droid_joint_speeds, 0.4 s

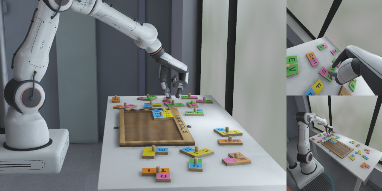R joints -32 15 102 -29 33 24, 622 327 52, 0 1 -100, 97 26 1, 7, tips 22 46 177, 22 87 178, 9 62 105, -14 57 94, -30 56 84. Torso joints 304. Base. Camera 384 -1474 448, 6 97 -22, 100 -6 0

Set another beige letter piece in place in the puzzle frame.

[0.00, 0.05, 0.04, -0.03, -0.08, 0.09, 0.97, 0.000, 0.008, 0.000, 0.000, -0.010, 0.000, 0.000, 0.000, 0.000, 0.000, 0.000, 0.000, 0.000, 0.000, 0.000, 0.000, 0.000, 0.000, 0.000]
